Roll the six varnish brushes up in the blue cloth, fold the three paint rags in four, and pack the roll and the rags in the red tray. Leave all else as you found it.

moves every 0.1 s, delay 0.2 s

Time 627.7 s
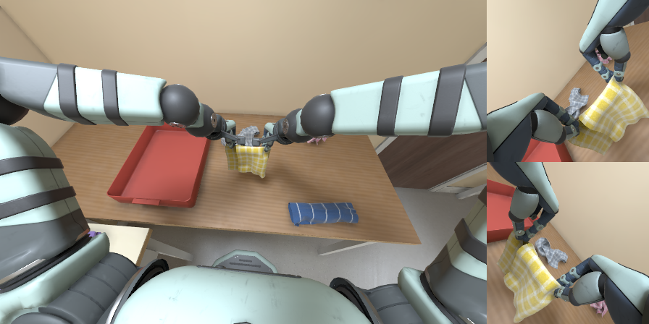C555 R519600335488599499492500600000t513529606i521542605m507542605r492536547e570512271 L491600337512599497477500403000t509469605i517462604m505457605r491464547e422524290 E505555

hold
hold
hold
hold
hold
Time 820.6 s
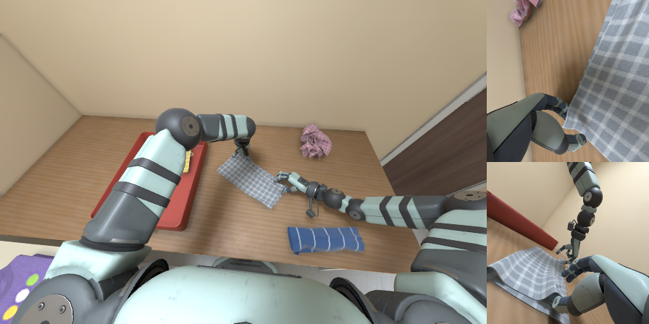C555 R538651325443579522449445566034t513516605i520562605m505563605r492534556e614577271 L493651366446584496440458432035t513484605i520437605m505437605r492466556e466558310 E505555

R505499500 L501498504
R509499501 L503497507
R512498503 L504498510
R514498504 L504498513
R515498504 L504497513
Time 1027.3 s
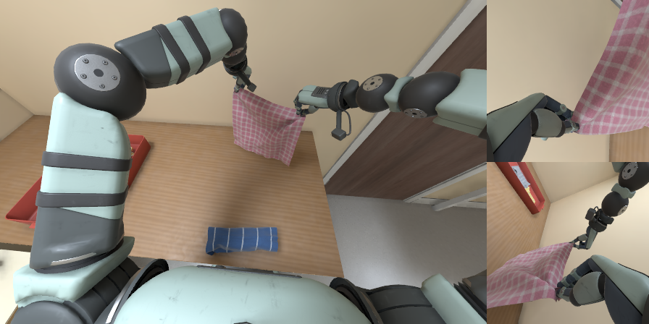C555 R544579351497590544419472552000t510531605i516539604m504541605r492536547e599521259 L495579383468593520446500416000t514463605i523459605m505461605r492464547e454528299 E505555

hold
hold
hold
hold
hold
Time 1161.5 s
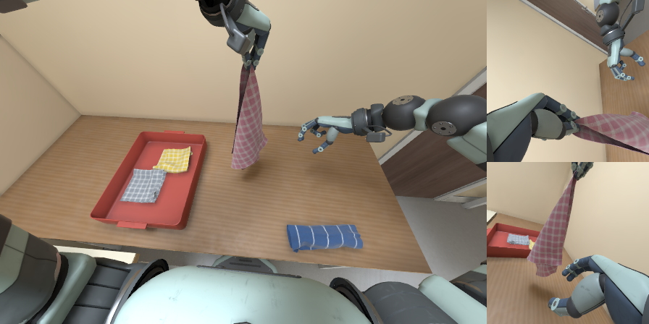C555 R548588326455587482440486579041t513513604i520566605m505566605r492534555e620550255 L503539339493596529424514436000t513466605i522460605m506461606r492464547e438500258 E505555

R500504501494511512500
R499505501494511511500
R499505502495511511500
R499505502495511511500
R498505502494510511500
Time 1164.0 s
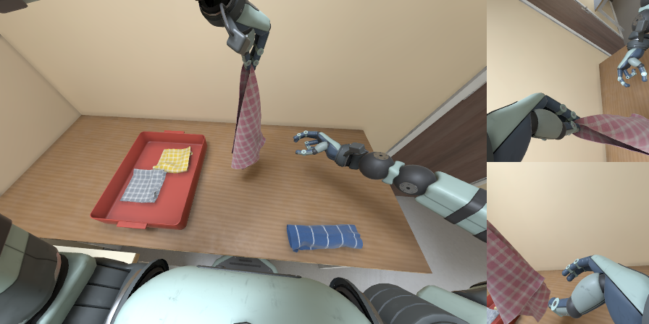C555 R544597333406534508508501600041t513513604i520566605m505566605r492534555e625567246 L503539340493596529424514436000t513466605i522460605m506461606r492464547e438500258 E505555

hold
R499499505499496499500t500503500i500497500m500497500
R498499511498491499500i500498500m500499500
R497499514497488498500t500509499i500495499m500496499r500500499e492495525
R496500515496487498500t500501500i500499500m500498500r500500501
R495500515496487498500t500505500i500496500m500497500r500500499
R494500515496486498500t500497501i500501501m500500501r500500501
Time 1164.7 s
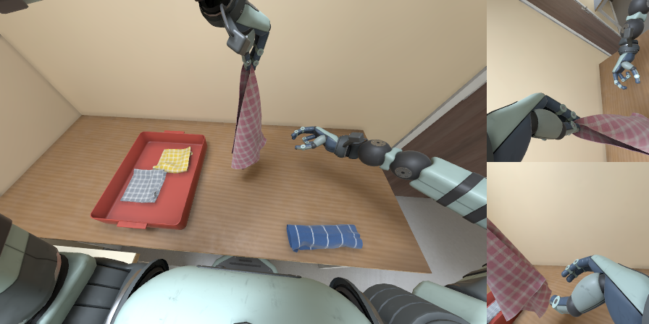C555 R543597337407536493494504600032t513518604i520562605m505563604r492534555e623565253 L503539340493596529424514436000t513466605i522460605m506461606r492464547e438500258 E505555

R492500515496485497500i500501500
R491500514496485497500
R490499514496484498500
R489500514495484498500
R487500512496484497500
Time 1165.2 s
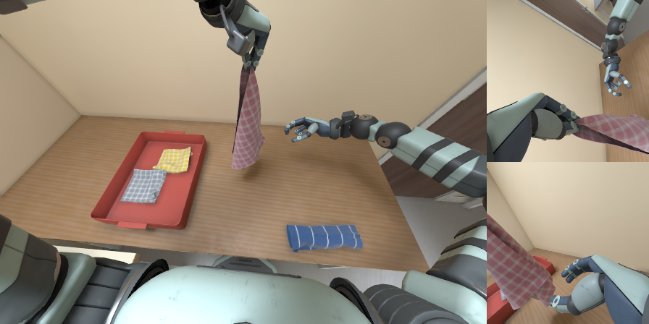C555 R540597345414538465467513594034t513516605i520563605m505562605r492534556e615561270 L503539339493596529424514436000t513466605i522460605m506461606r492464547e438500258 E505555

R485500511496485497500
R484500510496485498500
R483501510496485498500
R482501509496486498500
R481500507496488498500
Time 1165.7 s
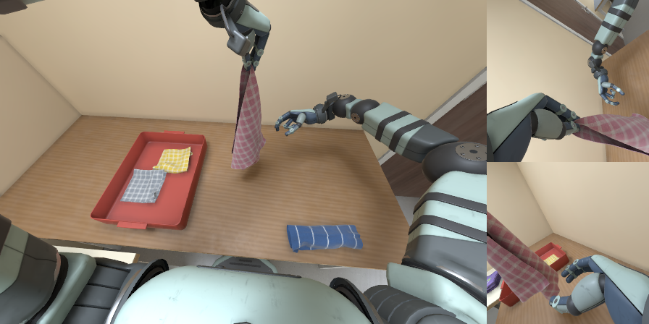C555 R534598351431537438442522578034t513516605i520563605m505562605r492534556e598560288 L503539339493596529424514436000t513466605i522460605m506461606r492464547e438500257 E505555

R482500506497489498500
R485500504498490498500
R491500501499494499500
hold
R500499498500500500500
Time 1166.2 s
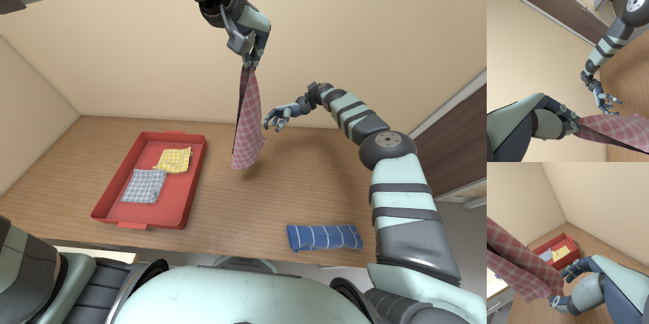C555 R525598355447535422427529562034t513516605i520563605m505562605r492534556e575565300 L504539339493596529424514436000t513466605i522460605m506461606r492464547e438500257 E505555

hold
hold
hold
hold
hold
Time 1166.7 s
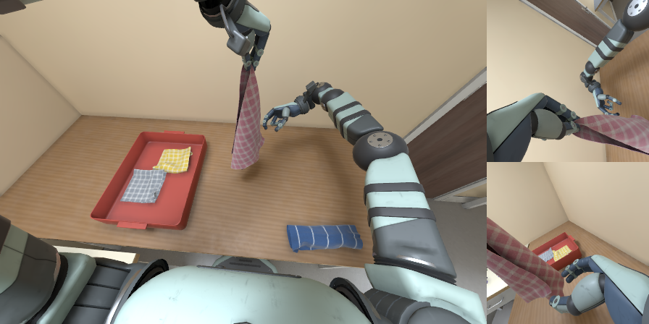C555 R525598355448534422427529562034t513516605i520563605m505562605r492534556e572567301 L503539339493596529424514436000t513466605i522460605m506461606r492464547e438500257 E505555

hold
hold
hold
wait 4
R497500493
R493502487
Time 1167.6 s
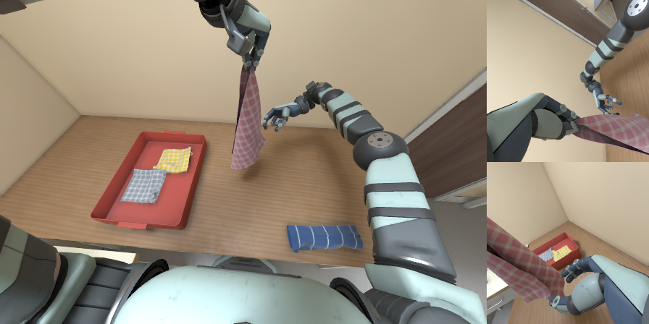C555 R525598355448534422427529562034t513516605i520563605m505562605r492534556e572567301 L504539339493596529424514436000t513466605i522460605m506461606r492464547e438500257 E505555

R492503484
R491504483
R491504483
R490504483
R491503485
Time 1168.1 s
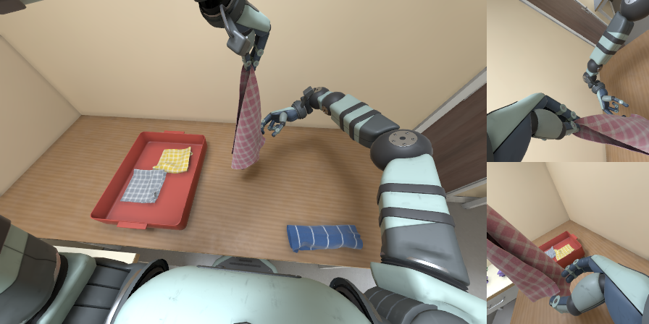C555 R522600350448534422427529562034t513516605i520563605m505562605r492534556e580563298 L503539339493596529424514436000t513466605i522460605m506461606r492464547e438500257 E505555

R493503487
R496502492
R498500497
hold
hold
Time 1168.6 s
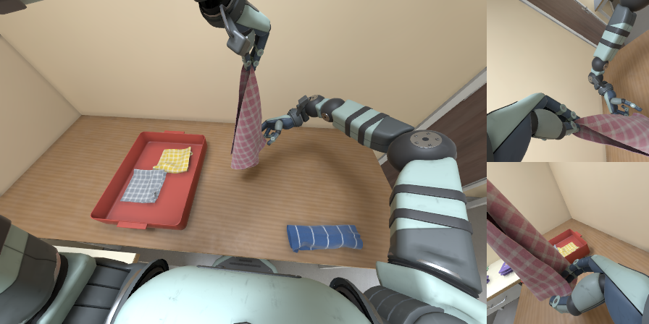C555 R518602343448534422427529562034t513516605i520563605m505562605r492534556e585561296 L503539339493596529424514436000t513466605i522460605m506461606r492464547e438500257 E505555

hold
hold
hold
hold
hold
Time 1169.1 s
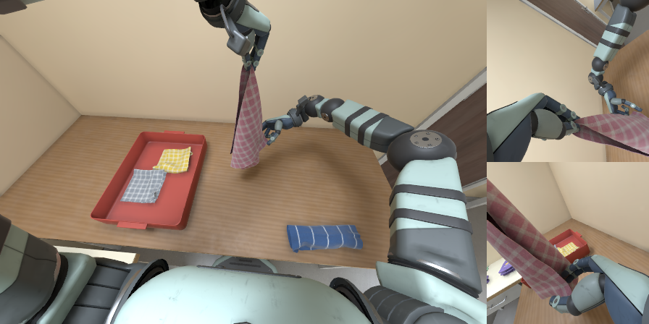C555 R518602343448535422427529562034t513516605i520563605m505562605r492534556e585561296 L504539339493596529424514436000t513466605i522460605m506461606r492464547e438500257 E505555

hold
hold
hold
hold
hold
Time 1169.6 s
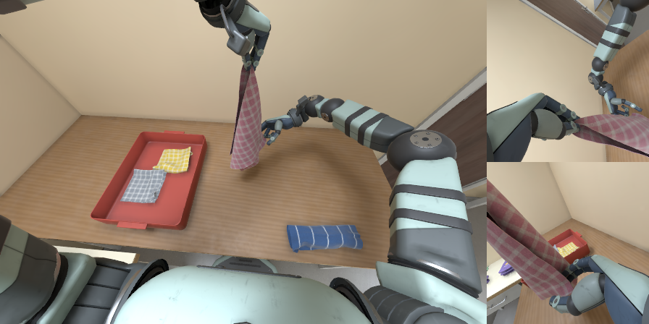C555 R518602343448535422427529562034t513516605i520563605m505562605r492534556e585561296 L504539339493596529424514436000t513466605i522460605m506461606r492464547e438500257 E505555

hold
hold
hold
hold
hold
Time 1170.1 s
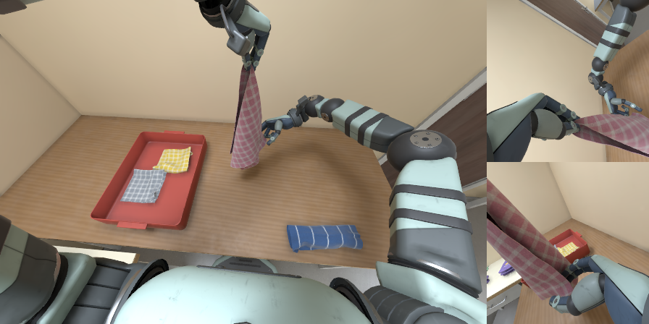C555 R518602343448535422427529562034t513516605i520563605m505562605r492534556e585561296 L504539339493596529424514436000t513466605i522460605m506461606r492464547e438500257 E505555

hold
hold
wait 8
R500499499t500502500i500499500m500499500
R501499500t500506500i500496500m500495500
Rt500506500i500495500
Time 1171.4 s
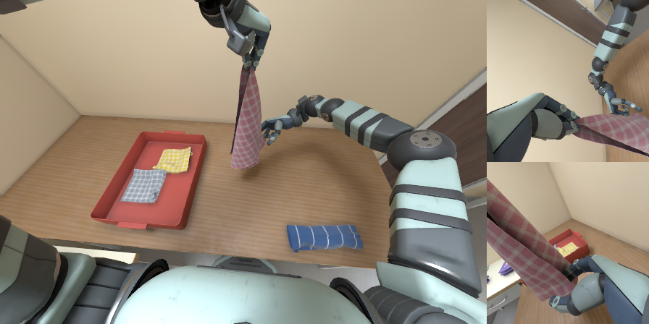C555 R518602343448535422427529562034t513516605i520563605m505562605r492534556e585561296 L504539339493596529424514436000t513466605i522460605m506461606r492464547e438500257 E505555

R500500500t500506500i500495500m500495500
Rt500505500i500495500m500495500
R500499499t500505500i500495500m500495500
Rt500505500i500495500m500495500
Rt499506500i500495500m500495500
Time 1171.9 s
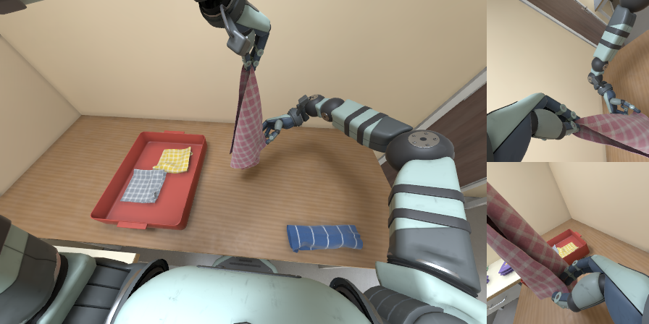C555 R518602344448535422427529562021t513523605i520557605m505556605r492534556e585561296 L504539339493596529424514436000t513466605i522460605m506461606r492464547e438500257 E505555

Rt499506500i500495500m500495500
Rt500506500i500495500m500495500
Rt500506500i500494500m500495500
Rt500506500i500494500m500495500
Rt500506500i500494500m500495500
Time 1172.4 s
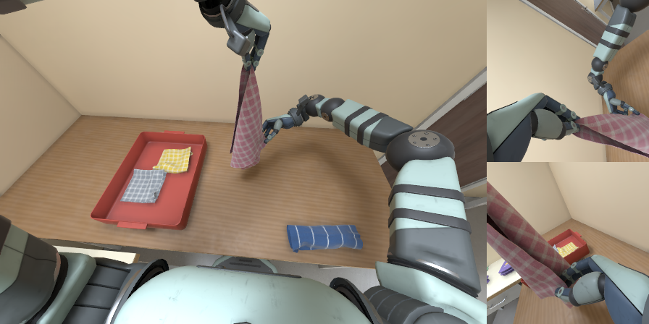C555 R518602344448534422427529562005t512531605i520549606m505548605r492534556e585561296 L504539339493596529424514436000t513466605i522460605m506461606r492464547e438500257 E505555

Rt500507499i500494499m500494500
Ri499493498m500493499
Rt500511497i498495498m500496497r500500499
Rt501519494i497492497m499492495r500500498
Rt502526490i496489495m498489493r500500497
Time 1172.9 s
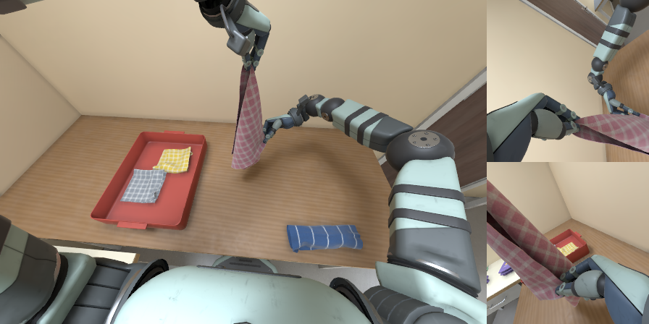C555 R518602344448535422427529562000t513533606i521543606m506544607r492534556e585561296 L504539339493596529424514436000t513466605i522460605m506461606r492464547e438500257 E505555

Rt502528489i496487495m498488494
Rm500489494r500500498
Rr500500498
Rr500500498
Rr500500498
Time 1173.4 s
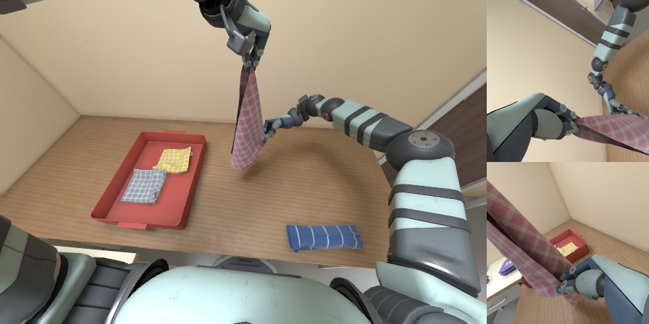C555 R518602344448535422427529562000t513537605i521543606m504541605r492534552e585561296 L504539339493596529424514436000t513466605i522460605m506461606r492464547e438500257 E505555

Rr500500498
Rr500500498
Rr500500498
Rr500501498
hold
hold
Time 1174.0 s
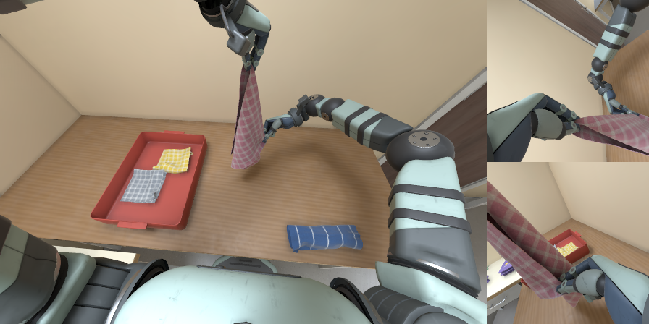C555 R518602344448534422427529562000t513537605i521543606m504541605r492534549e585561296 L504539339493596529424514436000t513466605i522460605m506461606r492464547e438500257 E505555

Rr500501499
hold
R501499498 L499500499
R505497498502501496500 L496501501500499500500e498503506
R509494498505503493500 L493502502e497504508
R511492497506504492500 L492502503500498501500e497503508
R512492497505504491500 L491503504500498502500e499502508
R513493497506504490500 L492504505500498502500e499503508
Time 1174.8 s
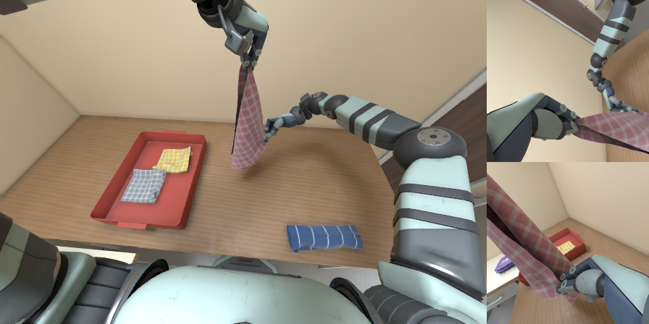C555 R521601343448540424430531564000t513537605i521543606m504541605r492536547e586557294 L502539340493596529425514435000t513466605i522460605m506461606r492464547e437500258 E505555

R513493498506505490500 L492505507500498501500e499503509
R512492498507505490500 L492505508500498501500e500503510
R512491498507504489500 L492506508500498502500e501503510
R512491498507505489500 L493507508500497502500
R511491497507505489500 L493507509500497501500
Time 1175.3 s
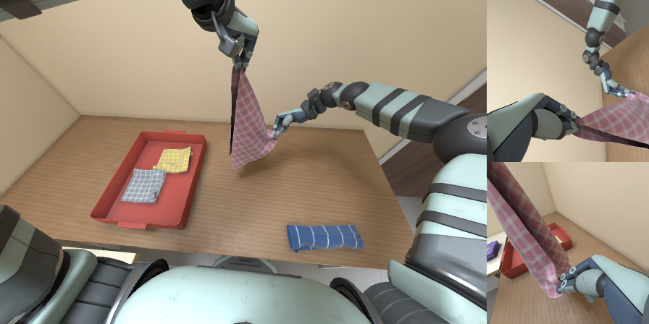C555 R528598343451557434442534574000t513537605i521543606m504540605r492536547e590544288 L498542344489595528427512432000t513466605i522460605m506461606r492464547e435501262 E505555

R511491497507505488500 L494508510500498501500
R511491498508505488500 L495509511500498502500
R510491499508505488500 L495510514500497502500
R510491499507505488500 L496511515500497502500
R510491499507506487500 L497513517500497502500
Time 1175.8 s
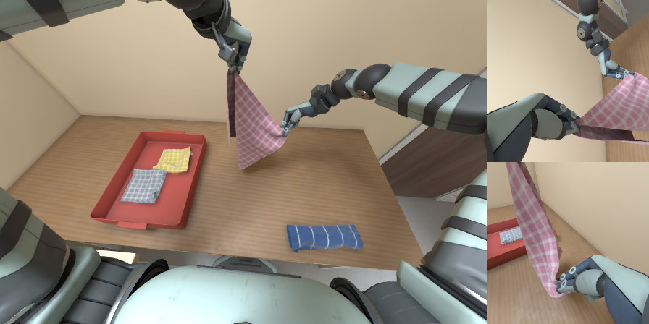C555 R535594343460575448457535583000t513537605i521543606m504540605r492536547e590531280 L495546350485595527430509429000t513466605i522460605m506461606r492464547e437503266 E505555

R509491499508506487500e493484489 L497515519500497501500
R508491499508505488500 L497515519500497501500
R507491499508505488500 L498516519500498502500
R506491499508506487500 L499516519500498502500
R505492500508506487500 L500516518500497502500
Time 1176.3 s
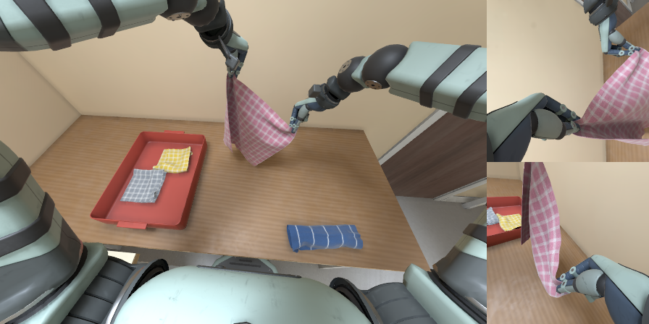C555 R541589344474589463474530592000t513537605i521543606m504540605r492536547e587521273 L493554360480595525434506425000t514466605i522460605m506461606r492464547e442505273 E505555

R504493500507505489500 L500516517500497501500
R503493501507504490500 L501516516500498501500
R503494502506504490500 L502516515500498502500
R503494502506505490500 L502516514500498502500
R502494502506505490500 L502516514500498501500
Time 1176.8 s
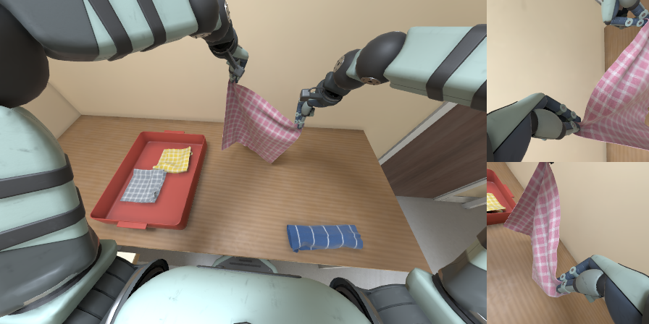C555 R545586345492597479489520597000t513537605i521543606m504540605r492536547e579513268 L493563371476594524437504422000t513466605i523460605m506461606r492464547e449510282 E505555

R502494502506504490500 L503516513500498501500
R501495503506504491500 L503515512500498501500
R501496503506504491500 L504515512500498501500
R501496503505504492500 L504515511500498501500
R500496503505503492500 L504515510500498501500
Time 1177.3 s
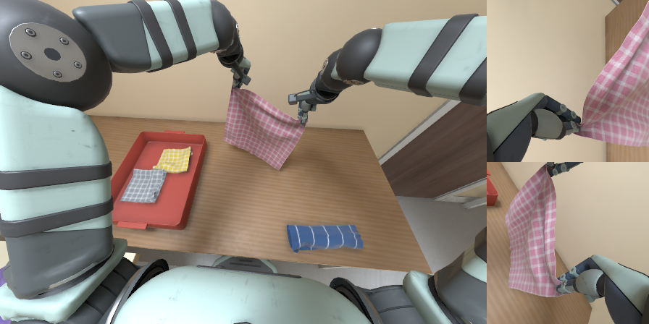C555 R547583347509599490500510599000t513537605i521543606m504539604r492536547e570509266 L495573379472594522440501420000t514465605i523460605m506461606r492464547e455517289 E505555

R500496503505503492500 L503513509501498501500
R499497502504503494500 L503511508
R499498501502502497500 L502506504
hold
hold
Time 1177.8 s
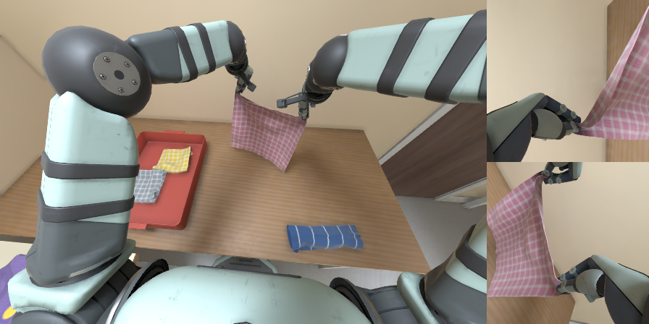C555 R548581350523597498507501600000t514537605i521543606m504539604r492536547e562507266 L497581385470593522443501418000t514465605i523460605m506461606r492464547e461523294 E505555

R500499498
hold
hold
hold
hold
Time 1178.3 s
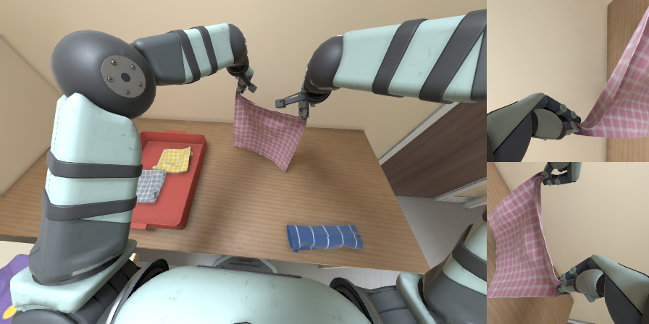C555 R548581350524597498508500600000t514537605i521543606m504539604r492536547e561507267 L497581385470593522443501418000t514465605i523460605m506461606r492464547e461524294 E505555

hold
R500500499
hold
hold
R500499499
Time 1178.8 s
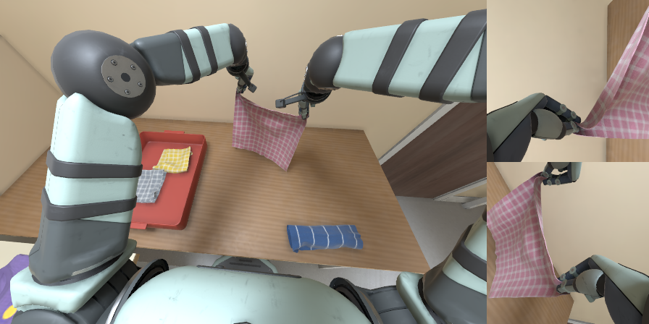C555 R548581350524597498508500600000t514537605i521543606m504539604r492536547e561507267 L497581385470593522443501418000t514465605i523460605m506461606r492464547e461524294 E505555

hold
hold
hold
hold
hold
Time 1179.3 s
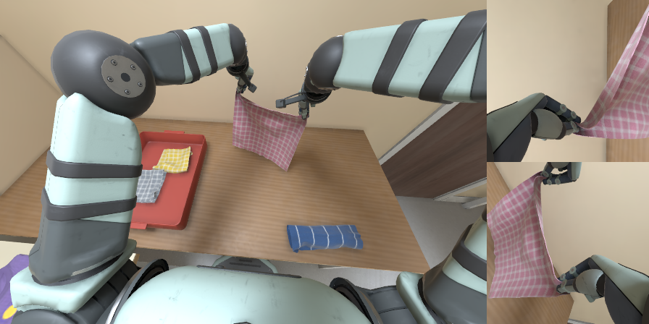C555 R548581350524597498508500600000t514537605i521543606m504539604r492536547e561507267 L497581385470593522443501418000t514465605i523460605m506461606r492464547e461523294 E505555

hold
hold
hold
hold
hold
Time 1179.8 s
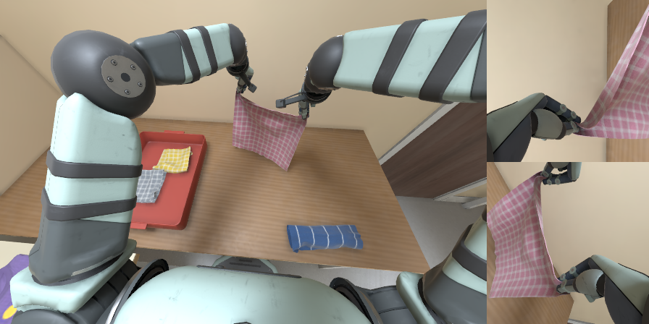C555 R548581350524597498508500600000t514537605i521543606m504539604r492536547e561507267 L497581385470593522443501418000t514465605i523460605m506461606r492464547e461523294 E505555

hold
hold
hold
hold
hold
hold
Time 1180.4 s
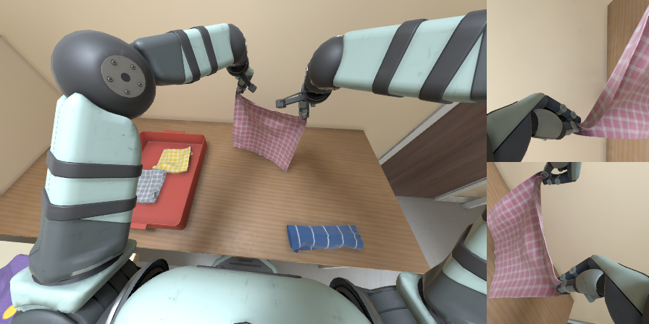C555 R548581350524597498508500600000t514537605i521543606m504539604r492536547e561507267 L497581385470593522443501418000t514465605i523460605m506461606r492464547e461523294 E505555

R500500499 L499500499
R502501499501500499500 L499504500500500501500
R503503499 L499507502
R503503500 L499508502
R502504500 L499508501500499500500
R501503499 L498507499
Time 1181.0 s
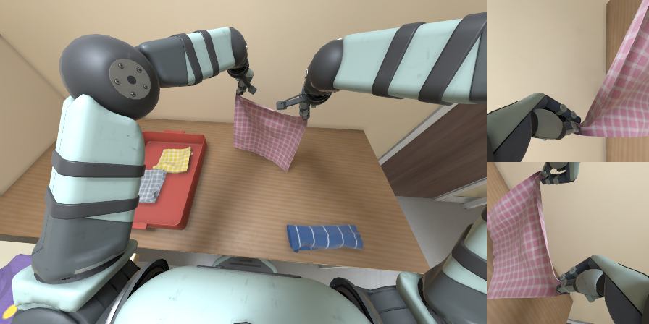C555 R549582350524597498508500600000t514537605i521543606m504539604r492536547e561507267 L497583386469593522443500418000t514465605i523460605m506461606r492464547e462525295 E505555

R500503497 L497505498
R497503494 L495503495
R494502491 L493502491
R491501486 L490501486
R489502482 L488502482
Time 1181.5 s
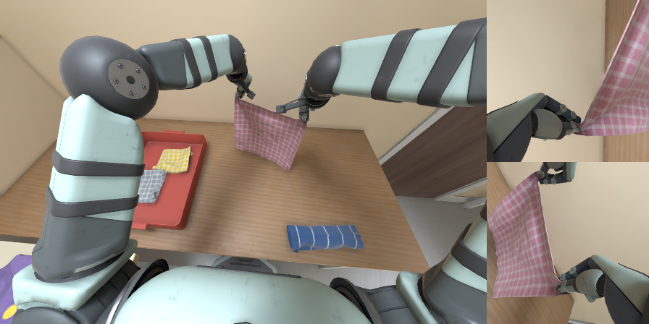C555 R548584349524597498508500600000t514537605i521544606m504539604r492536547e561508267 L496587385469593521443500418000t514465605i523460605m506461606r492464547e461525296 E505555

R488502481 L488502482
R489503482 L489502483
R489504484 L490504484
R490506485 L490505484
R490506485 L489506484
